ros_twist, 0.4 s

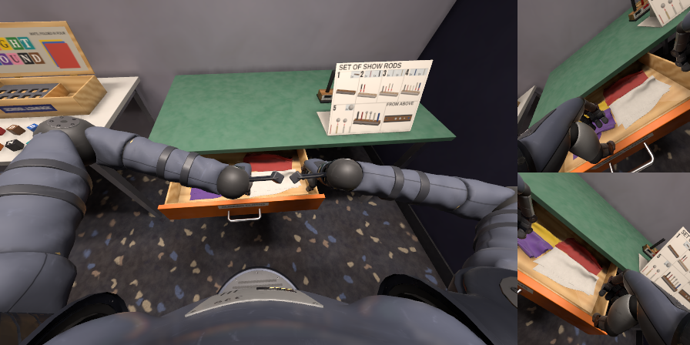R 438 -189 869, 0 0 -100, 100 3 0, 32, tips 15 23 124, 21 70 126, 4 71 125, -13 70 122, -27 73 109. L 433 17 869, 1 -6 -100, -100 -2 0, 33, tips 15 -23 125, 21 -71 125, 4 -71 125, -12 -71 122, -28 -73 110. Base. Head -3 54. Camera 121 -4 1381, 58 -3 -81, -5 -100 0

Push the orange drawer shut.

right_twist: {linear: {x: 0.000, y: 0.000, z: 0.000}, angular: {x: 0.00, y: 0.00, z: 0.00}}
right_gripper: {position: 0.032}
right_thumb: {thumb_x: 0.000, thumb_y: 0.000, thumb_z: 0.000}
right_index: {index_x: 0.000, index_y: 0.000, index_z: 0.000}
right_middle: {middle_x: 0.000, middle_y: 0.000, middle_z: 0.000}
right_ring: {ring_x: 0.000, ring_y: 0.000, ring_z: 0.000}
right_little: {little_x: 0.000, little_y: 0.000, little_z: 0.000}
left_twist: {linear: {x: 0.000, y: 0.000, z: 0.000}, angular: {x: 0.00, y: 0.00, z: 0.00}}
left_gripper: {position: 0.032}
left_thumb: {thumb_x: 0.000, thumb_y: 0.000, thumb_z: 0.000}
left_index: {index_x: 0.000, index_y: 0.000, index_z: 0.000}
left_middle: {middle_x: 0.000, middle_y: 0.000, middle_z: 0.000}
left_ring: {ring_x: 0.000, ring_y: 0.000, ring_z: 0.000}
left_little: {little_x: 0.000, little_y: 0.000, little_z: 0.000}
cmd_vel: {linear: {x: -0.122, y: 0.000}, angular: {z: 0.000}}
head: {pan: 0.00, tilt: 0.00}
